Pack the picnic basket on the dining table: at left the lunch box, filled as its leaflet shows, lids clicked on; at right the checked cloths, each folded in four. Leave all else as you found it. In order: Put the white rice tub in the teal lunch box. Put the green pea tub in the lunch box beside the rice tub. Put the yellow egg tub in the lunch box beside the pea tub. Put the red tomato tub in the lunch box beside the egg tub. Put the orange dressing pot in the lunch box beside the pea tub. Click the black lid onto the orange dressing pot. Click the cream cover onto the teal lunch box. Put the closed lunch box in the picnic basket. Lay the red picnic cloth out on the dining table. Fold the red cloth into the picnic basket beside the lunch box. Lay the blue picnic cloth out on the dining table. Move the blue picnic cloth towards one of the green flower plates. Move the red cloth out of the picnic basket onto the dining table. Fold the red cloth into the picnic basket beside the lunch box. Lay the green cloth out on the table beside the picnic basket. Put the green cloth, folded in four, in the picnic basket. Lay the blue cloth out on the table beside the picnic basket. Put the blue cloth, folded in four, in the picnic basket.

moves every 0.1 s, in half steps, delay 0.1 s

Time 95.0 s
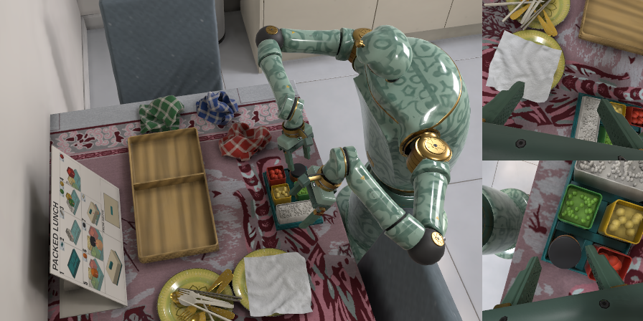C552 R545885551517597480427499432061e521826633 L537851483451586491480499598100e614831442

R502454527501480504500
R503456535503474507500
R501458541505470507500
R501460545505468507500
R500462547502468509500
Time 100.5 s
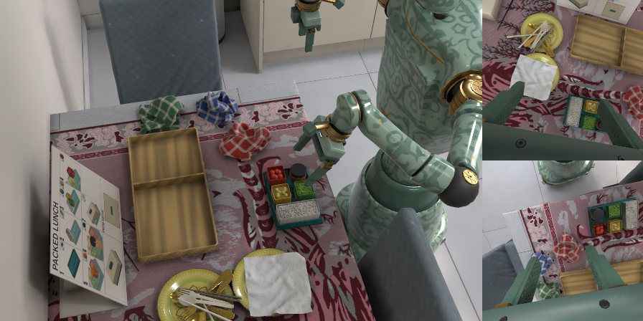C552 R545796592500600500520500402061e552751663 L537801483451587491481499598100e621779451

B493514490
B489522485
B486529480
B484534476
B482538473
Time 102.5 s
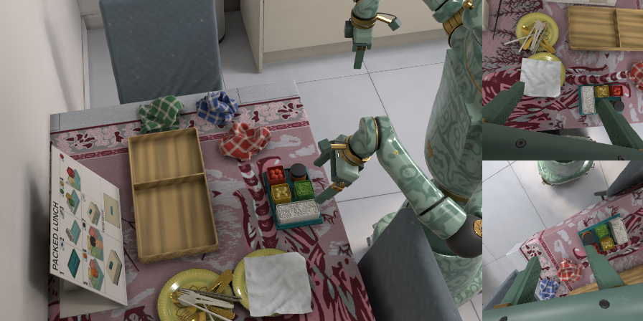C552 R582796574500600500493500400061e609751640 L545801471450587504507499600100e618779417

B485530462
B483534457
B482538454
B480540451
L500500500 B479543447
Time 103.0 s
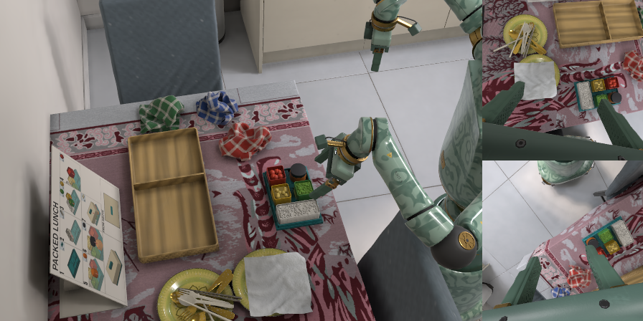C552 R596796570500600500478500403061e635751631 L544801474452587512522499597100e607779410

B479544446
B479545444
B478546443
B478545444
B478544445
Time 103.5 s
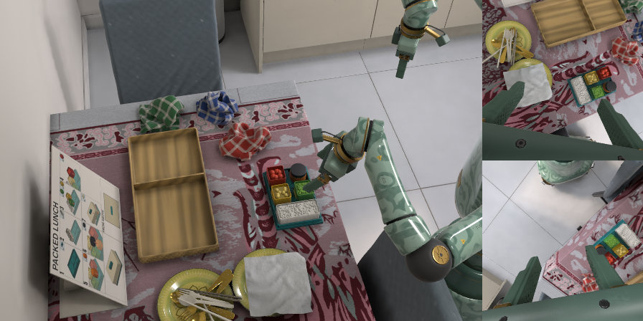C552 R615796562500600500458500409061e665751614 L544801479455587521542499591100e592779403

B480543447
B480542448
B481538453
B482536456
B484532460
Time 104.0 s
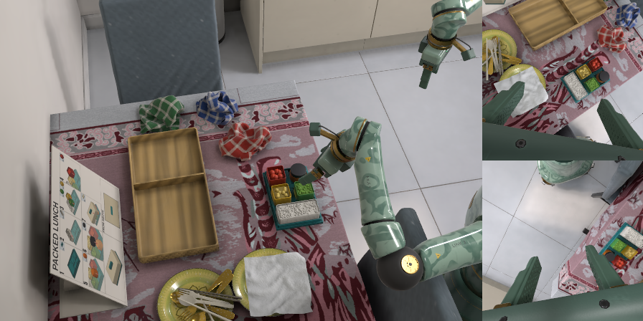C552 R631796550500600500440500420061e688751594 L545801483460587530560499580100e578779399

B486528465
B488524470
B490519476
B493514482
B495510488
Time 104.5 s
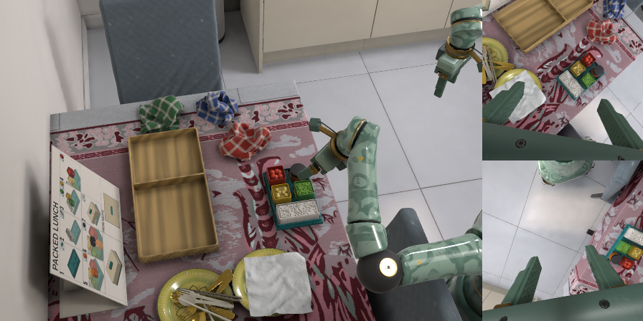C552 R638796544500600500433500426061e700751581 L545801486464587534567499574100e569779399

B497505494
B498504495
B497510491
B494519483
B491527475
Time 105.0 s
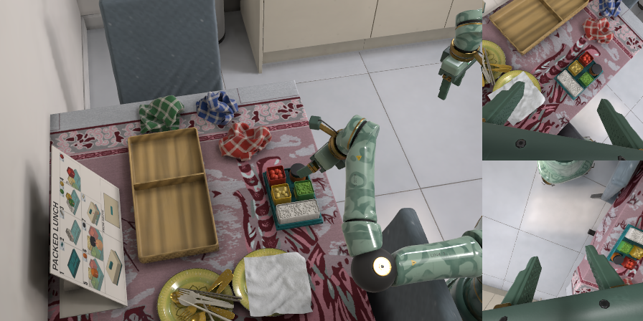C552 R639797542500600500430500428061e703751574 L545801487465587535570500572100e565779398

B488534468
B487539463
B486542461
B486543460
B487541462
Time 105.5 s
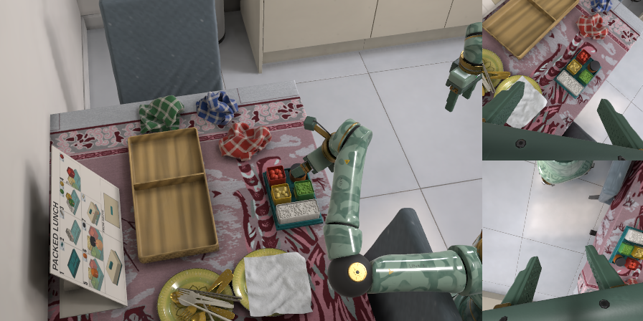C552 R643796528500600500422500438061e710751552 L542801486470587539578499562100e551779396

B488537466
B489531471
B491524477
B495516486
B498507494
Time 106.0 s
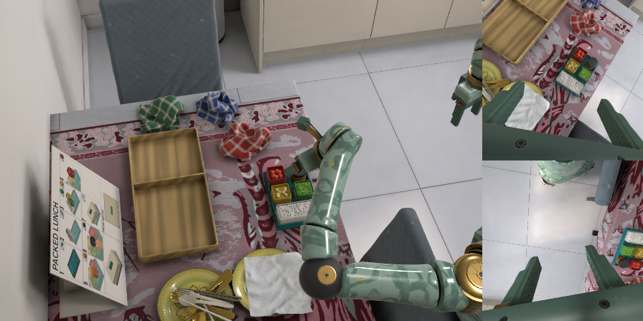C552 R644796516500600500415500447061e714751535 L540801485474587543585499553100e540779395

hold
hold
hold
hold
hold
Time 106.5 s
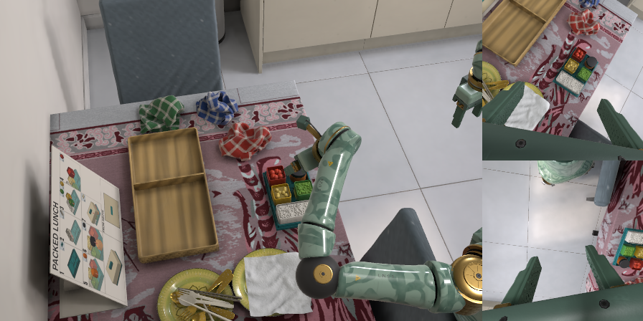C552 R644796516500600500415500447061e714751535 L540801485474587543585499553100e539779395

hold
hold
hold
hold
L497504487500498500500
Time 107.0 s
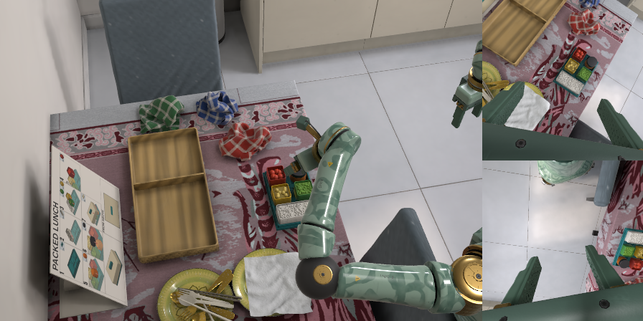C552 R644796516500600500415500447061e714751535 L540801485474587543585499553100e539779395

L491510476500494500500
L486516460500490500500
L483520447500486500500
L475526433500482502500
L471532422500480502500
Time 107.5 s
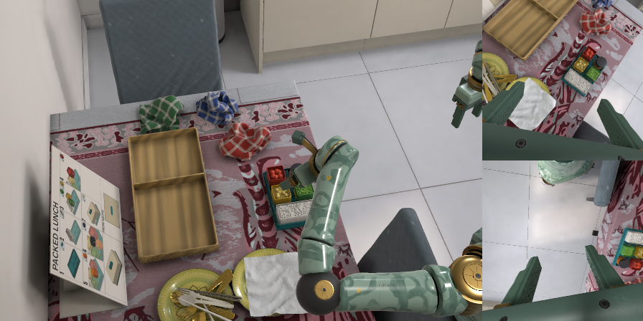C552 R644796516500600500415500447061e714751535 L535806474469586540579500561100e540781384

L471536416500478500500
L471534416500478500500
L470534418500478502500
L470534418500478502497
L470534418500478500500
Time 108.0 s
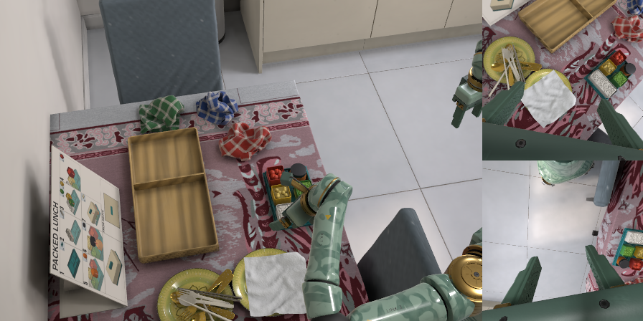C552 R644796516500600500415500447061e714751535 L526815452461586533565500576100e546785363

L469534416500478500500
L470534418500480502500
L471534416500480502500
L471534416500478502500
L471534416500478500500
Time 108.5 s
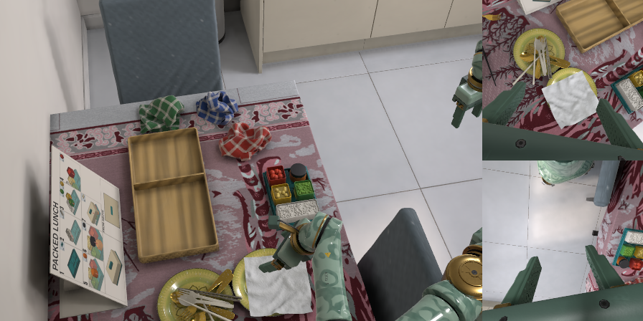C552 R644796516500600500415500447061e714751535 L517825430454585525549500587097e557785345

L471534416500478500500e545502450
L470532418500478502500
L472534418500478502500
L473534417500478502500
L471534416502478502500
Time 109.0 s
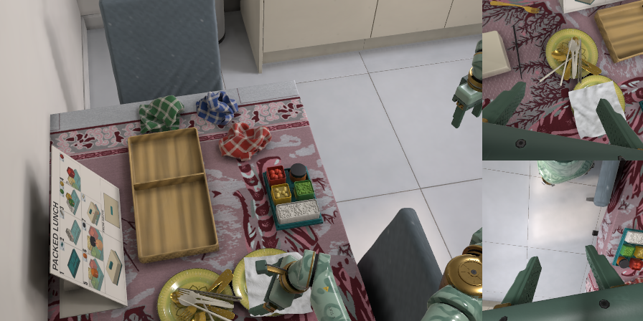C552 R644796516500600500415500447061e714751535 L509834408449585516530500595097e568785333

L470534418502478500500e536504473
L471534416500480500500e534506476
L470534420500480502500e526504483
L470538422500480502500e521502486
L467542425500480500500e512504492
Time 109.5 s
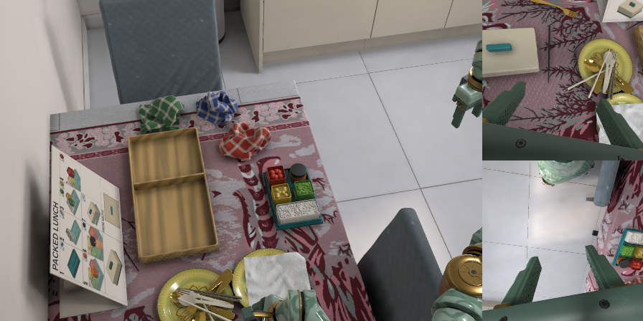C552 R644796516500600500415500447061e714751535 L500844386446584506511500599097e576786328

L464546431500482500500e502506498
L461550434500484502500e495506503
L458552438500486502500e486508509
L458554440500488500500e481510512
L457554442500488500500
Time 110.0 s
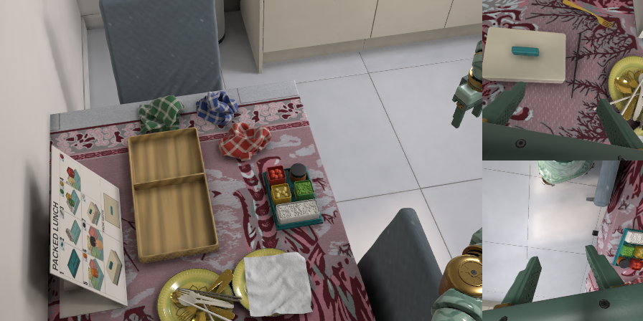C552 R644796516500600500415500447061e714751535 L489858369446584499497500600097e574788329

L457554442500486500500
L455556441500486500500
L457554444500488500500
L463546451500490502500
L469538461500490502500
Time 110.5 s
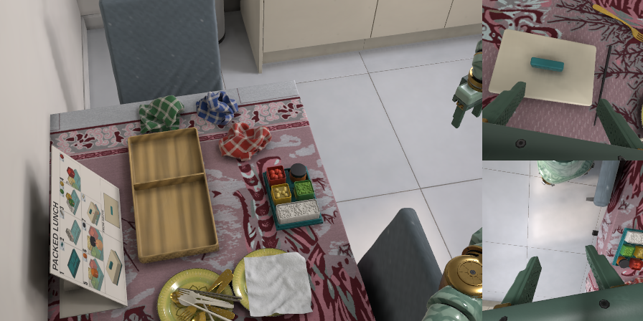C552 R644796516500600500415500447061e714751535 L477873354446584492485500599097e565790336

L478528471500492500500
L484520478
L492510490500498500500
L497502497
L500498500
